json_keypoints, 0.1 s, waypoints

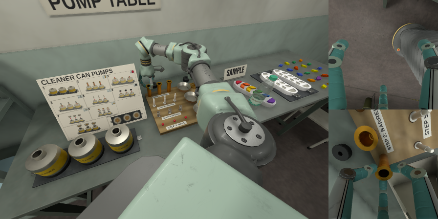R 564 -491 87, 0 0 -100, -13 99 0, 31, tips 0 -22 146, 21 12 146, -21 12 146. L 302 383 188, 0 0 -100, 33 -95 0, 142, tips 0 82 147, 71 -41 147, -71 -41 147. Base. Head -50 48. Camera 76 -61 567, 43 -52 -74, -77 -64 0
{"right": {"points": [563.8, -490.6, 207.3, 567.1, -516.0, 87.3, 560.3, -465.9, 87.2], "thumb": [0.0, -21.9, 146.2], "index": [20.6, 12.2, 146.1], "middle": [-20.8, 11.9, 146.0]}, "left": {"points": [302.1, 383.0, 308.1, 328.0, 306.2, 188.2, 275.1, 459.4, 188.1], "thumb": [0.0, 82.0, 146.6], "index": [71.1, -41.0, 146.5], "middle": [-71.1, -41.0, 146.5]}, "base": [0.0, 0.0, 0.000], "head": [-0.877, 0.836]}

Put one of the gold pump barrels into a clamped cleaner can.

{"right": {"points": [560.5, -495.0, 236.2, 562.9, -513.2, 116.2, 558.0, -477.5, 116.1], "thumb": [0.0, -6.9, 139.9], "index": [2.3, 0.7, 136.7], "middle": [-2.5, 1.4, 136.7]}, "left": {"points": [301.8, 382.9, 308.3, 327.2, 306.0, 188.2, 275.4, 459.6, 188.3]}, "base": [-0.6, -0.1, 0.001], "head": [-0.873, 0.836]}
